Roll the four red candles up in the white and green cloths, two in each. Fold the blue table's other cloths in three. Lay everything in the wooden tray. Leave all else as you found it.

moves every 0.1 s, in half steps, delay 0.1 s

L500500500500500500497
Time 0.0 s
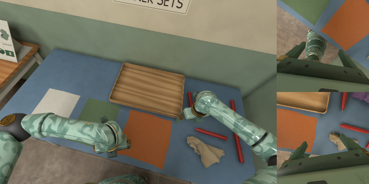C557 R575674317499600500599501517110e615607258 L483663279500600499599500516110e411612286

R492502503500498500500 L492502506500498500500
R480504507501496502493 L479508518503494500492
R462508513503492500500 L462514536504490502500
R449512518503490500495 L447520549504488502495
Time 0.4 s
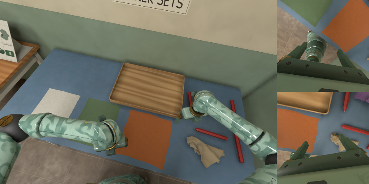C557 R571675319499600501598501520103e613610260 L479664283499600501598501520101e407612285

R439514522504488502500 L440522557507486502500e449520481
R438514523504488502495 L439524559507484502494e452522478
R439516522504488502500 L438524558507484502500e456518478
R439516522506488501495 L438522558507486502494e459516478
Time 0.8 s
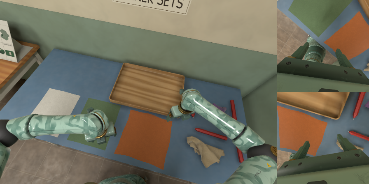C557 R559678324497600503596502529093e607618268 L466670296497600505595502531090e396617280

R439516522506488501500 L438524558507486502500e465516479
R439514522504488502495 L438524561508484504494e470516480
R438514521504488502500 L438524561508484504500
R439516522504486502495 L438522558507486502494
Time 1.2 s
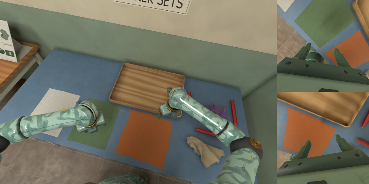C557 R546682329496600506593501537083e599625275 L452675309494599509591502542078e389620276

R439516522504486502500 L438522558507486502500
R438514521504488502495 L439522559507484502494
R441514521506488501500 L438524558507484502500
R441514521504488502495 L438524558508484504495
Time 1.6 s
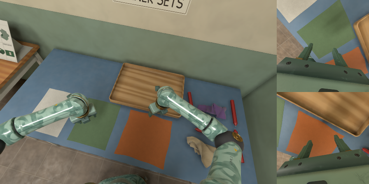C557 R534685334494600508589501545073e591630280 L441680320491599511586502551066e386622273

R438514521505488504500 L438522558508486504500
R439516522505488504495 L439522559507486502494
R441516521504488502500 L439522559507484502500
R441514521504488502495 L439522559508484504494
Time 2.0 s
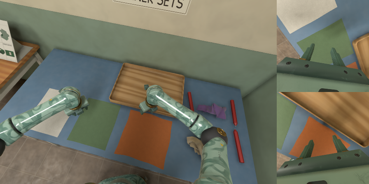C557 R520689339492599510584501554063e578635286 L426686334487598514579502561055e386624272

R438514521506486501500 L439522559508486504500
R438514521506486501500 L439522559507486502497
R449512518504490502500 L448520551507486502500
R461510514504492502500 L461514538507490502500
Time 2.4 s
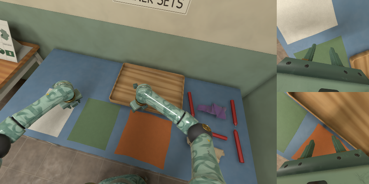C557 R508692344490599512579500561058e570637290 L414691345483597516573501569046e388625273

R476506508 L478506524506494501500
R491500502501498502497
R499498498500500500497
hold
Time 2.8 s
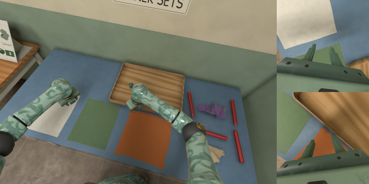C557 R504693345489598513577500564055e564638291 L410692349482597518570500572046e391625274

hold
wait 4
R502498499
hold
hold
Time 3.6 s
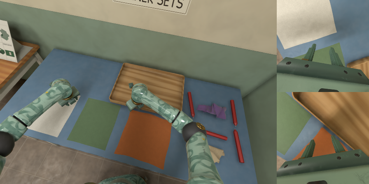C557 R504693345489599513577500563055e564638291 L410692349482597518570500571046e391625274

hold
B500498497
B501494489
B502489478
B502483467
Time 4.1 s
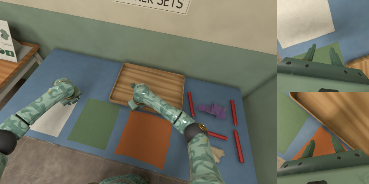C557 R511693345490599514579500561055e569638289 L416692352483597519572499569046e395625278

B502477457
B503472448
B503468440
B503465433
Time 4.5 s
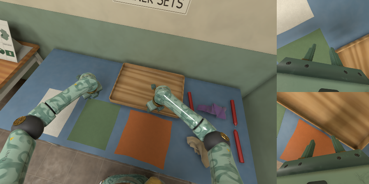C557 R543693343492599515588500548055e592638278 L450692364486597521582500557046e418625294

B503462427
B503460423
B503458421
B504458420
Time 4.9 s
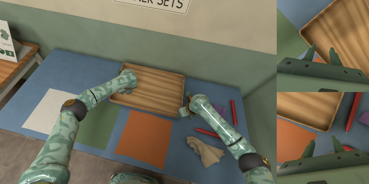C557 R588693330495599516596500527055e622638256 L503692371491597524593500538046e456625310

B504458421
B503460424
B503462428
B503465433
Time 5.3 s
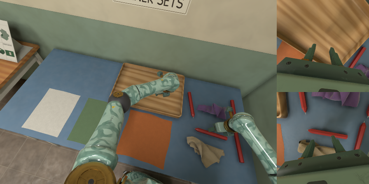C557 R631693306499599517600500505055e646638227 L557692366496597526599500515046e497625317

B503468440
B503473448
B502478457
B502483468
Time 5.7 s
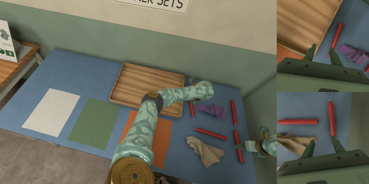C557 R656693284502598517599500489055e659638203 L593692355500597526600500499046e526625317

B502488479
B501494489
hold
hold
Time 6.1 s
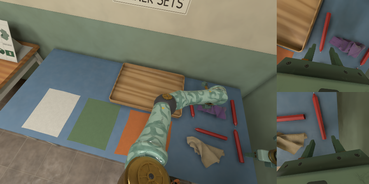C557 R662693278503599517599500484055e662638197 L602692351501597526600500495046e534625316

R497498500
hold
hold
hold
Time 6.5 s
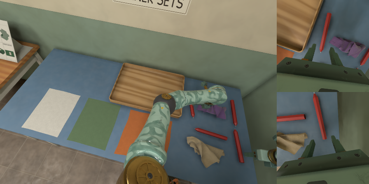C557 R662693278503599517599500485055e662638197 L602692351501597526600500495046e533625316

hold
hold
B504503500
B509506500
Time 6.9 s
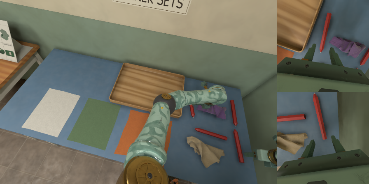C557 R662693279503598517599500485055e662638198 L602692352501597526600500495046e533625317

B514509500
B518512500
B520514500
B520515500
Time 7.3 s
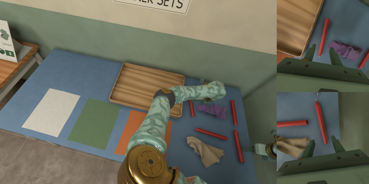C557 R663693288503599517599500485055e662638206 L603692361501597526600500495046e534625325

B520514501
B518512501
B514509500
B508506500
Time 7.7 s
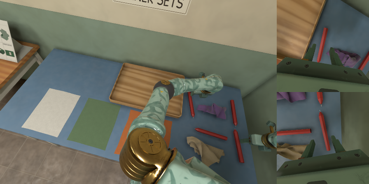C557 R663693297503599517599500485055e663638216 L603693370501597526600500495046e535625334

hold
hold
hold
hold
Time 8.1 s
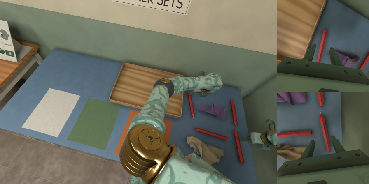C557 R663693298503599517599500485055e663638217 L603692371501597526600500496046e535625335

hold
hold
hold
hold
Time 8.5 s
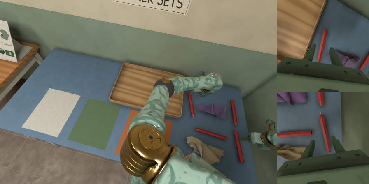C557 R663693298503599517599500485055e663638217 L603692371501597526600500496046e535625335

hold
R503508498 L501510494
R505520494500500500494 L503522488
R508534491 L504538482
R511542492500500500497 L504548482500500500497
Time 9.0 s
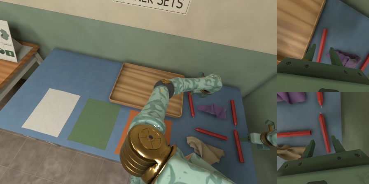C557 R664696297503599517599500485049e662640216 L604696369501597526600500495046e536627334

R507548492 L504554485
R504552495 L503556490
R500554497 L500556497
R499554498 L500554500
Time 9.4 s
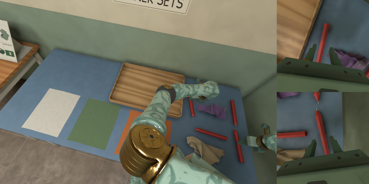C557 R666707296502599517599500485046e659643216 L604708366501597526600500495043e539632329

R499544498 L500544500
R499532498 L500532500
R500516500 L500514500
R500504500
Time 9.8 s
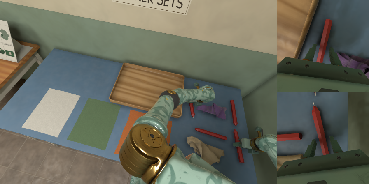C557 R666715296503599517599500485046e657646217 L604716367501597526600500495043e542635326

hold
hold
hold
L500502500
L500504500
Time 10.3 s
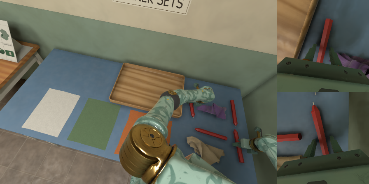C557 R666716296503599517599500485046e657646217 L604717367501597526600500495043e542635326

L499504498
L499504498
L500504500
L500504500
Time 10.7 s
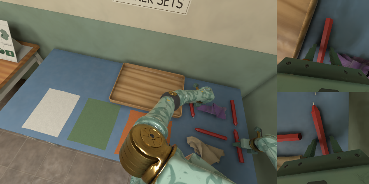C557 R666716296503599517599500485046e657646217 L604718366501597526600500495043e543635325

L500504500
L499504498
L499504498
L500504500
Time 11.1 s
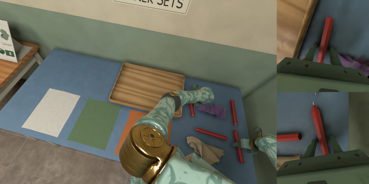C557 R666716296503599517599500485046e657646217 L604719366501597526600500495043e544636325

L500504500
L500504500
L500506500
L500500500
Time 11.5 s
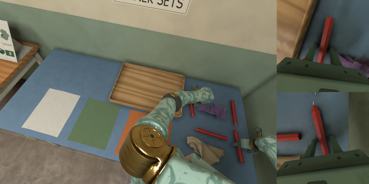C557 R666715296503598517599500485046e657646217 L604719366501597526600500495043e545636324

hold
hold
hold
hold
